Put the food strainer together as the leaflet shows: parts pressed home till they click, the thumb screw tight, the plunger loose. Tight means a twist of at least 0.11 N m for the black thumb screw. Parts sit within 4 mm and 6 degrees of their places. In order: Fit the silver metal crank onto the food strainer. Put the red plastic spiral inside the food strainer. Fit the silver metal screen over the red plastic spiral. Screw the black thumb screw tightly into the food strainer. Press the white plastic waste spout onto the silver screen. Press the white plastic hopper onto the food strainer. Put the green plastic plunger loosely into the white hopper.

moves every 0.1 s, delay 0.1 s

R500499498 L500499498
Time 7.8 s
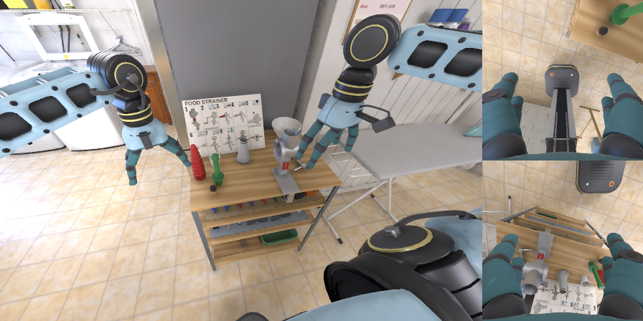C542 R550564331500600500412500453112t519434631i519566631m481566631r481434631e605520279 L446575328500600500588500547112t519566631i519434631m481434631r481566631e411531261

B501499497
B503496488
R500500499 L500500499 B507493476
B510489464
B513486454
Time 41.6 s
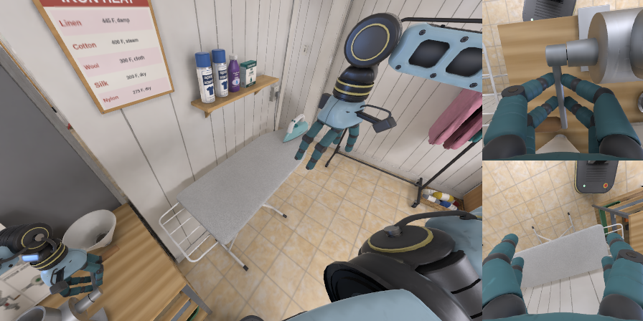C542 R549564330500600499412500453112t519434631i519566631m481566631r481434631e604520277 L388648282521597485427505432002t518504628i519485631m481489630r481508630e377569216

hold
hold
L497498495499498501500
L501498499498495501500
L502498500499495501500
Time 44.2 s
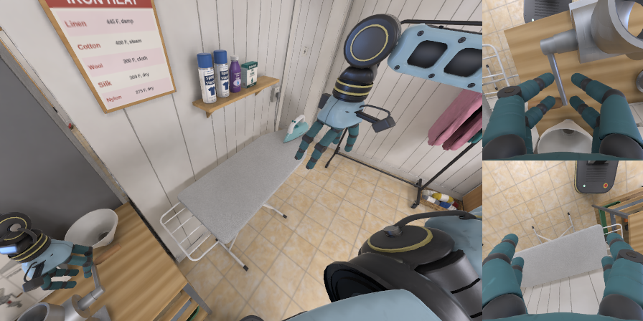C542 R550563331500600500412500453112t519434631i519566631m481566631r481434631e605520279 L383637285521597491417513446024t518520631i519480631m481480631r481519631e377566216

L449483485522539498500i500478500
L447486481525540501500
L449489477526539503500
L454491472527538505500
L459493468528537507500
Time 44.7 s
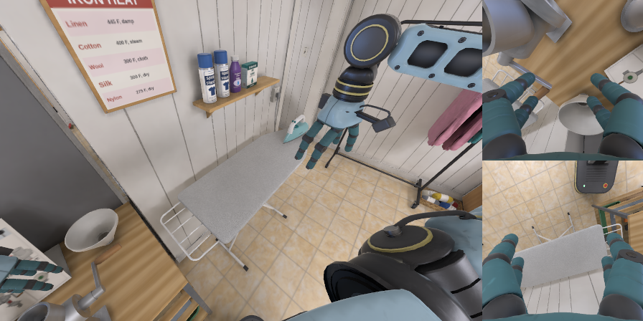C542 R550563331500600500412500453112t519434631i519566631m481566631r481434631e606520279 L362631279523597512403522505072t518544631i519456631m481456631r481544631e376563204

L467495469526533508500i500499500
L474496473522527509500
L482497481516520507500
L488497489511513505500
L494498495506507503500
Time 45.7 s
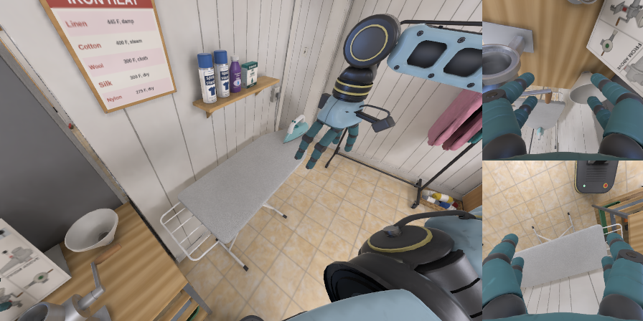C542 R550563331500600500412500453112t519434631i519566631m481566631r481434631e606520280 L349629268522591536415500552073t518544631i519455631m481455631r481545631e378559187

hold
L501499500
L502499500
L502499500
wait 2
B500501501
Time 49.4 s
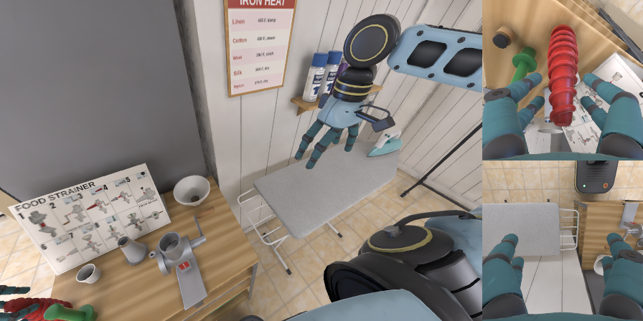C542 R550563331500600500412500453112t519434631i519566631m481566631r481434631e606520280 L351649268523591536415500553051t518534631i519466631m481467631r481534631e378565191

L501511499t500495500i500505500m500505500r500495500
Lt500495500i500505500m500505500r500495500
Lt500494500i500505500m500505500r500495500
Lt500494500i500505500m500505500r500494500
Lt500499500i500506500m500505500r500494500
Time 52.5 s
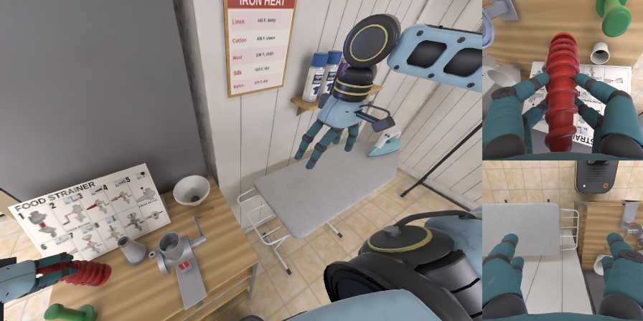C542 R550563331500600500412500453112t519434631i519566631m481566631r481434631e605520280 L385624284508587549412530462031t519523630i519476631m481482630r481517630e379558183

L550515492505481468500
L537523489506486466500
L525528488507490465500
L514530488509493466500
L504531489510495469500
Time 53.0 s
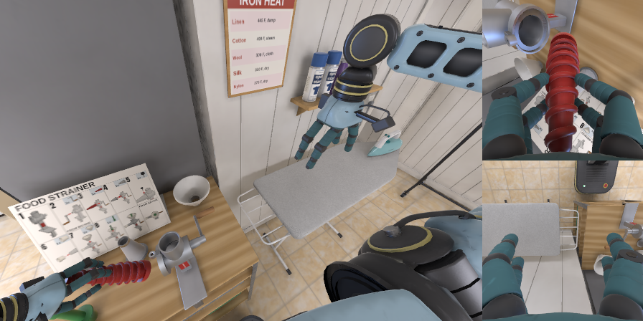C542 R550563331500600500412500453112t519434631i519566631m481566631r481434631e605520280 L404631281535573559446567449031t519523630i519476631m481482630r481517630e380558180

L497529490511496471500
L494527492512497472500
L494523494514498472500
L495519497515498473500e499532523
L496514498515498475500e501533523
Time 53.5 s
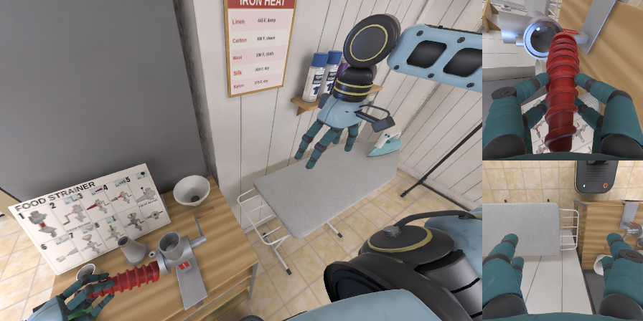C542 R550563331500600500412500453112t519434631i519566631m481566631r481434631e606520280 L405643278558542570483590460031t519523630i519476631m481482630r481517630e380566183

L497510499513499478500
L499506500510499482500
L501503500508500487500
L501501500505500492500
L501500499
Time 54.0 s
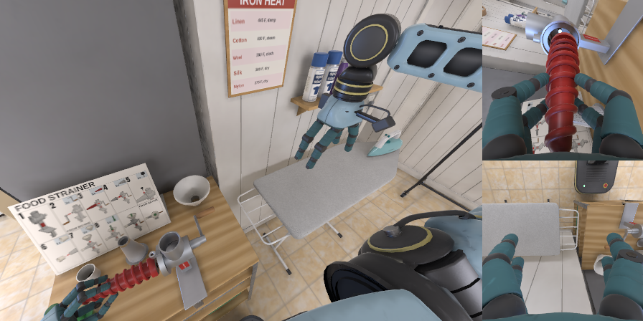C542 R550563331500600500412500453112t519434631i519566631m481566631r481434631e606520280 L404646278565512575510597476031t519523630i519476631m481482630r481517630e381578191

L501500499501500498500m501547459
hold
hold
hold
L502500500500499499500
L503501501501498499500
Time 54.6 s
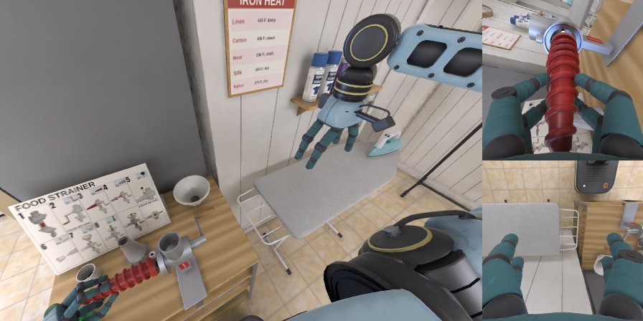C542 R550563331500600500412500453112t519434631i519566631m481566631r481434631e606520280 L404646278565509575512597477031t519523630i519476631m481482630r481517630e382580193

L507501503501498499500
L511500505
L517499508
L521499510
L528499514500500499500
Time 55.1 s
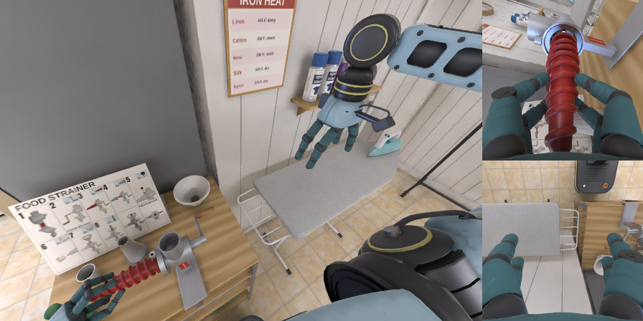C542 R550563331500600500412500453112t519434631i519566631m481566631r481434631e606520280 L408646281564508576514597478031t519523630i519476631m481482630r481517630e382581193

L533499517
L535499518
L533499516
L527499513
L521499510
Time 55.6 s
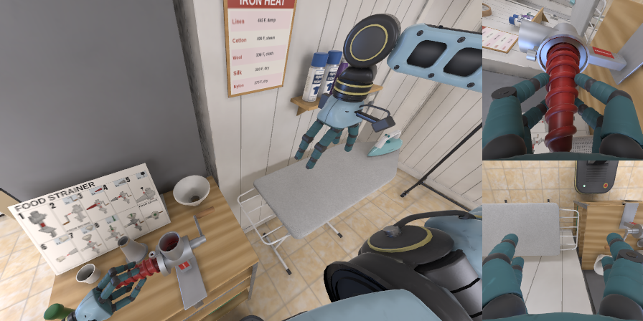C542 R550563331500600500412500453112t519434631i519566631m481566631r481434631e605520280 L421646288564508576514596478031t519523630i519476631m481482630r481517630e383584195

L516499508
L514499507
L513499507
L514499507
L514499508
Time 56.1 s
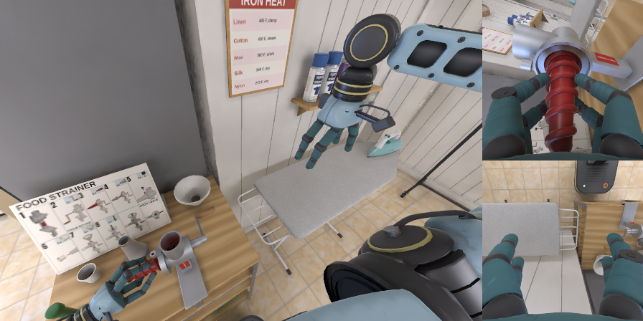C542 R550563331500600500412500453112t519434631i519566631m481566631r481434631e607520280 L427646291564508576514596478031t519523629i519476631m481482630r481517630e385586197

Lt500464479i500553459m500547460r500453460
hold
hold
hold
hold
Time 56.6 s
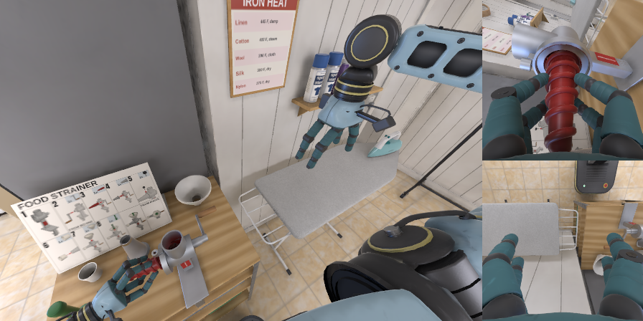C542 R551563332500600500412500453112t519434631i519566631m481566631r481434631e608521281 L428647292564508577515596478030t519522629i519475631m481482630r481516629e386586199

L506498501
L500497496
L499498496
hold
hold
L500499498
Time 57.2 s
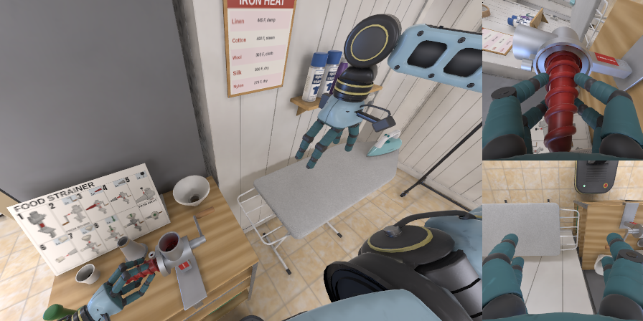C542 R550563331500600500412500453112t519434631i519566631m481566631r481434631e605520279 L425646290564508576514596478030t520522629i519475631m481482630r481516629e384585196

hold
hold
hold
hold
L499500498
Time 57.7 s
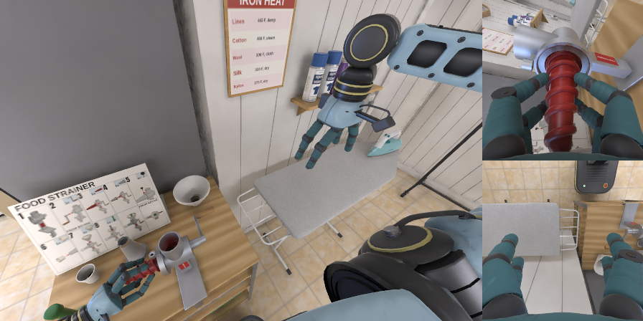C542 R550563331500600500412500453112t519434631i519566631m481566631r481434631e606520280 L425646290564508576514596478030t520522629i519475631m481483629r481516629e384585196

hold
Lm500546462r500455461
hold
hold
L498499497
L495499496
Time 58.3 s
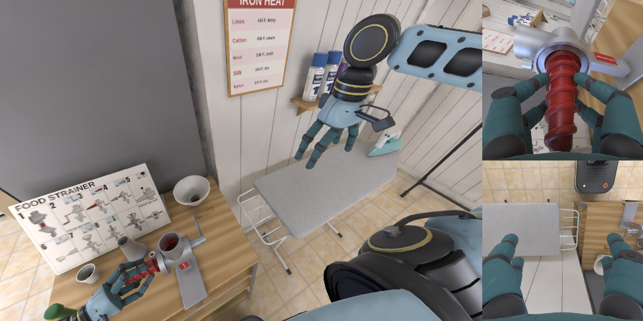C542 R550563331500600500412500453112t519434631i519566631m481566631r481434631e605520280 L425646290564508576514596478030t520522629i519475631m481484629r481515629e384585196

L495500495
L497500497
hold
hold
hold
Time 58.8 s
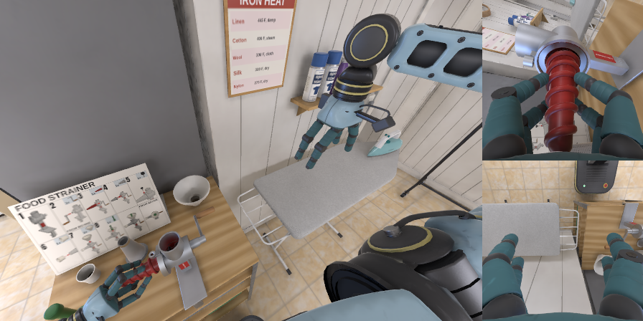C542 R550563331500600500412500453112t519434631i519566631m481566631r481434631e605520280 L423646289564508576514596478030t520522629i519475631m481484629r481515629e384585196

hold
hold
L501499499
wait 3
L502499501
L503499502500501499500
L504499503
L505499503
hold
hold
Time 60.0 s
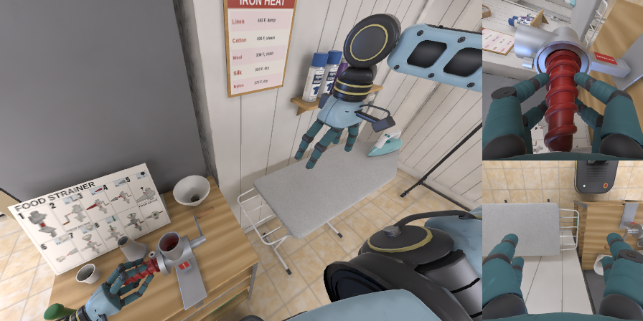C542 R550563331500600500412500453112t519434631i519566631m481566631r481434631e605520280 L424646290565508576515596478030t520522629i519475631m481484629r481515629e384586197

hold
hold
L503499501
L506499503
L509499505
L511499506
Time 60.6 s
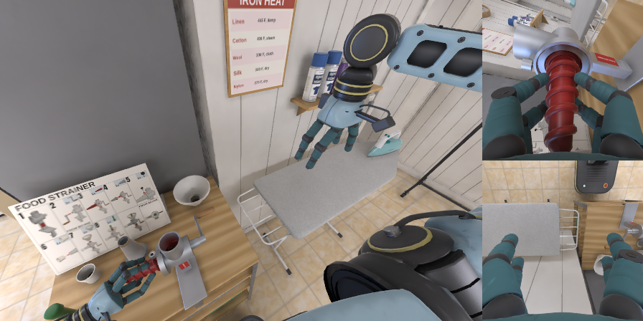C542 R550563331500600500412500453112t519434631i519566631m481566631r481434631e606520280 L425646291565508576515596478030t520522629i519475631m481484629r481515629e384586197

L514499508
L516499509
hold
hold
hold
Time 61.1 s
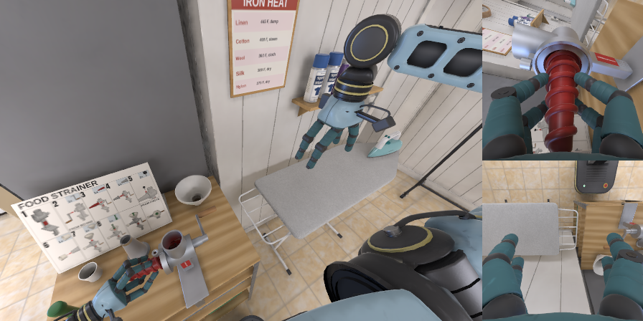C542 R551563331501600500412500453112t519434631i519566631m481566631r481434631e608521281 L428647293565507576515596478030t520522629i519475631m481484629r481515629e387587199

L507498502
L499498497
L498498496
hold
hold
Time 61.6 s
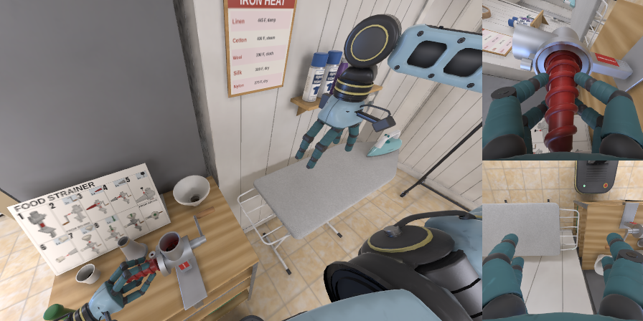C542 R550563331500600500412500453112t519434631i519566631m481566631r481434631e606521279 L425646290565508575515596478030t520522629i519475631m481484629r481515629e384586197

hold
hold
hold
L501499498500500500500t499480493i500533486m500528485r500472485
L501499500t500499500i500500501m500501500r500499500
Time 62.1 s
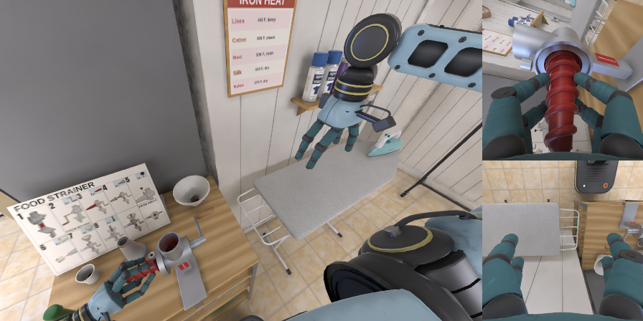C542 R550563331500600500412500453112t519434631i519566631m481566631r481434631e606520279 L425646290565507575515596478030t520522629i519475631m481484629r481515629e384586197

Lt500502500i500498500m500498500r500502500
Lt500504500i500496500m500496500r500504500
Lt499510500i500490499m500486500r500514500
L501500499t499526501i500476499m500469500r500531500
L497500496t498528501m500467500r500534500
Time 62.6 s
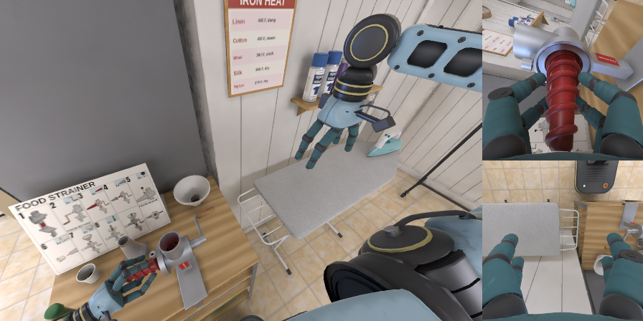C542 R550563331500600500412500453112t519434631i519566631m481566631r481434631e606520280 L425646291565507575515596478045t520530629i519468631m481475630r481524630e384586198

L489500493t499516501i500486500m500479500r500522500
L477500487t499503500m500492500r500508500
L467500481
L463500478
L464499479
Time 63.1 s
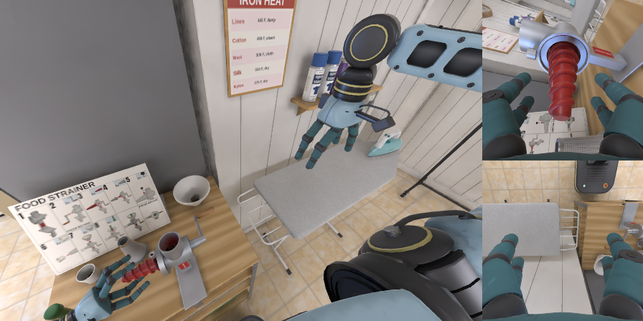C542 R550563331500600500412500453112t519434631i519566631m481566631r481434631e605520280 L417646287565508575515596478082t519549631i519451631m481450631r481549631e383584196

L473499484499500502500
L484498488497500504500
L495497489495500510500
L502494488494500517500
L505491489496501525500
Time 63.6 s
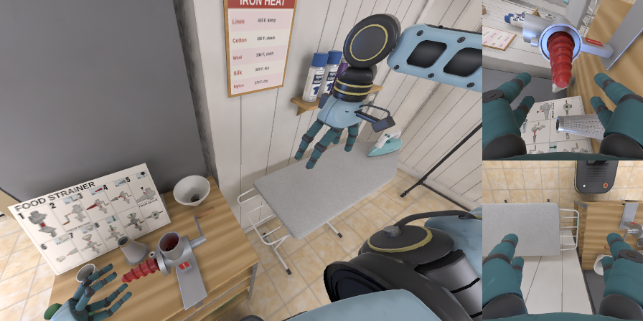C542 R550563331500600500412500453112t519434631i519566631m481566631r481434631e606520280 L409646281564515575508596474082t519549631i519451631m481451631r481549631e382580192

L505488493498503530500
L500486503501507534500
L494486514503510536500
L484485529505513538500
L475485540506516539500
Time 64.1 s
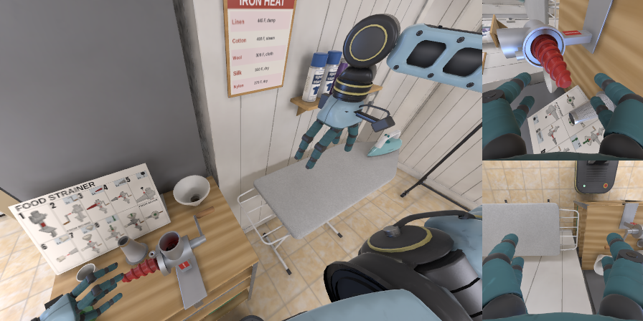C542 R550563331500600500412500453112t519434631i519566631m481566631r481434631e605520280 L409642282556544570462589475082t519549631i519451631m481451631r481549631e380568185

L469486549507519539500e492498532
L467489553507521539500e492500541
L469493553508524539500e493499549
L473497549508527539500e496501550
L481502541508529538500
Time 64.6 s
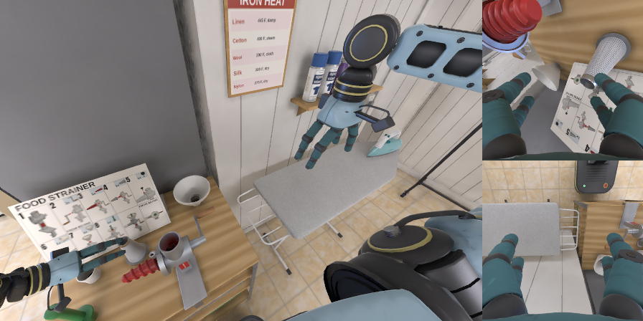C542 R550563331500600500412500453112t519434631i519566631m481566631r481434631e606520280 L396638302545565561417555502082t519549631i519451631m481451631r481549631e377567198

L488507532508530537500
L496511520506529533500
L501513511504527529500
L502513504502521522500
L502510501501515515500
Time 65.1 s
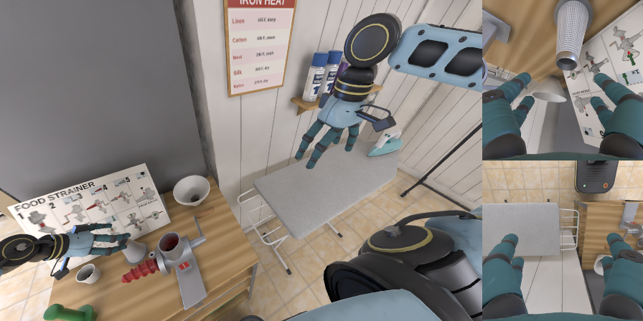C542 R550563331500600500412500453112t519434631i519566631m481566631r481434631e606520279 L392642313533579551410510543082t519549631i519451631m481451631r481549631e377568213

L501506499501508508500
hold
hold
hold
hold
L501504499t500494500i500505500m500505500r500495500
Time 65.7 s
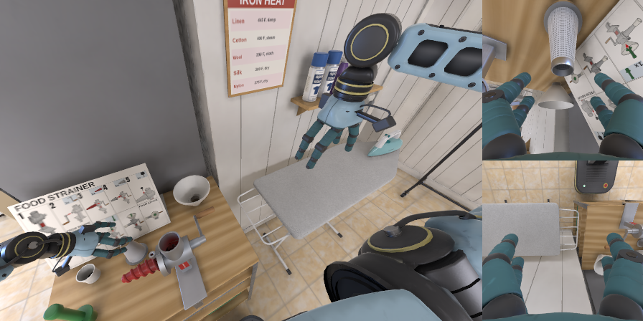C542 R550563331500600500412500453112t519434631i519566631m481566631r481434631e606520279 L392644313530582549415500552082t519549631i519451631m481451631r481549631e378568216

L501510499
L501520499t500494500m500505500r500495500
L500530499500500501500t500494500i500505500m500505500r500495500
L500539499t500494500i500505500m500505500r500495500
L500542498t500494500i500505500m500505500r500495500
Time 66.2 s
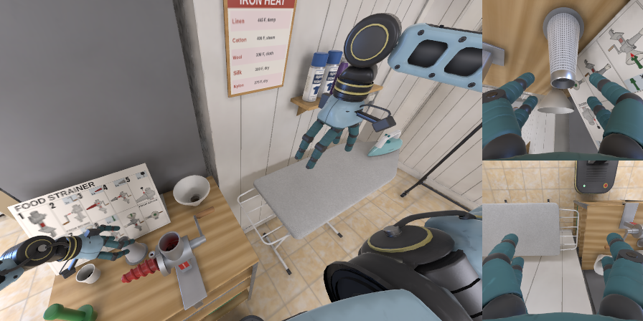C542 R550563331500600500412500453112t519434631i519566631m481566631r481434631e606520279 L392651313530582549415500552068t519541631i519456631m481456631r481543631e379571218

L500538498t500495500i500505500m500505500r500495500
L500531498t500495500i500505500m500505500r500495500
L500522499t500495500i500505500m500505500r500495500
L500515499t500495500i500505500m500505500r500495500
L501509499t500495500i500505500m500505500r500495500
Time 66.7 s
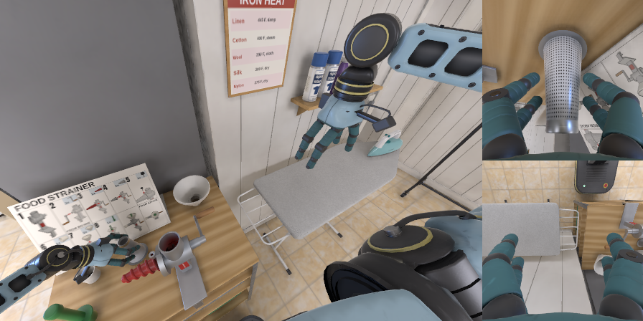C542 R550563331500600500412500453112t519434631i519566631m481566631r481434631e606520279 L392666313530582549415500552054t519533631i519463631m481463631r481537631e382579222

Lt500495500i500505500m500505500r500495500
Lt500495500i500505500m500505500r500495500
Lt500501500i500505500m500505500r500495500
Lt500502500i500505500m500505500r500495500
Li500501500m500505500r500495500
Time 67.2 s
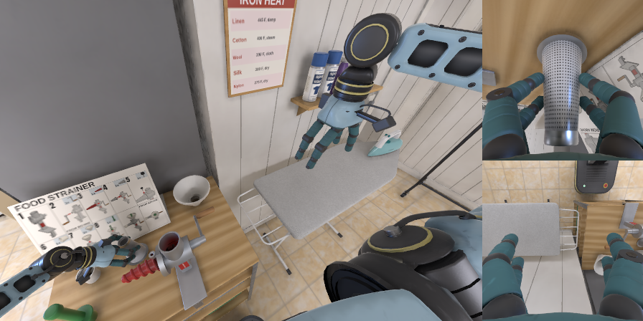C542 R550563331500600500412500453112t519434631i519566631m481566631r481434631e606520279 L392667313530582549415500552044t519529631i519469631m481470631r481530631e383580222

Li500499500m500505500r500495500
Lm500505500r500495500
Lm500505500r500498500
Lt500493499i500512498m500511497r500489497
Lt500477493i500536487m500534485r500466485
Lt500464484i500552469m500549467r500450467
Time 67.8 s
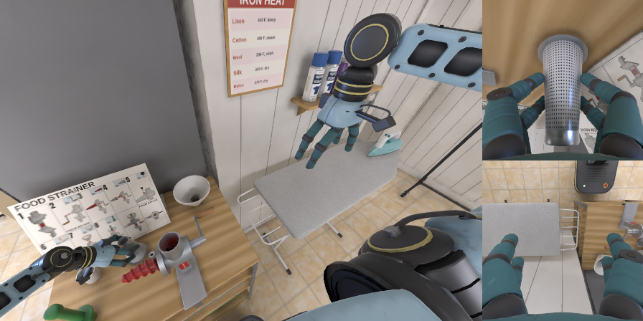C542 R550563331500600500412500453112t519434631i519566631m481566631r481434631e606520279 L392667313530582549415500552044t519530631i519470631m481475631r481526631e383580222

Lt500463481i500552465m500550463r500449463
Lt499470487i500546474m500543473r500456473
Lt499469486i500548470m500546469r500455470
Lt499466483i500552464m500549463r500452464
L500498499t499464482i500553462m500551461r500450462
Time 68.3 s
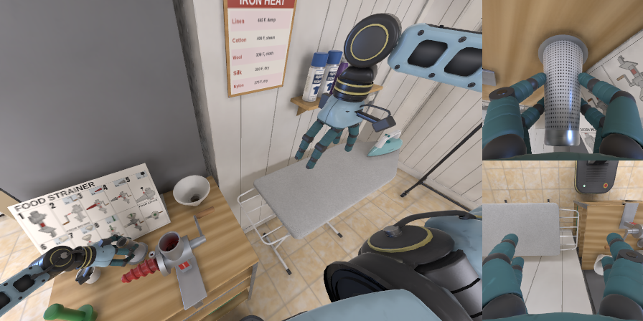C542 R550563331500600500412500453112t519434631i519566631m481566631r481434631e605520279 L392667313529582549415500552037t520526629i519473631m481477630r481522630e383580222

L500493499
L499486499500496499500
L497479499500489499500t499469486i500549469m500546468r500455469
L494468498500482497500t499474490i500543477m500540476r500462477
L490454495500476494500t499473489i500544475m500541475r500460476
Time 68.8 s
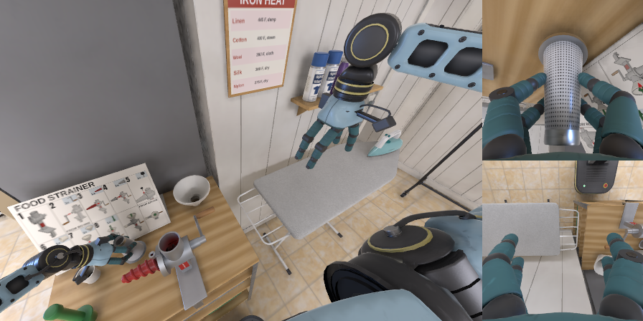C542 R550563331500600500412500453112t519434631i519566631m481566631r481434631e606520279 L391662313526582550411500546037t520526629i519473631m481478630r481522630e382577221

L490442490501472491500t499469486i500548470m500545469r500456470
L492435484502469488500t498466483i500552464m500549463r500452464
L497433477502468485500t498464482i500553461m500550461r500451462e492467455
L502433472502468481500e496470449
L507436467501468478500t499464482
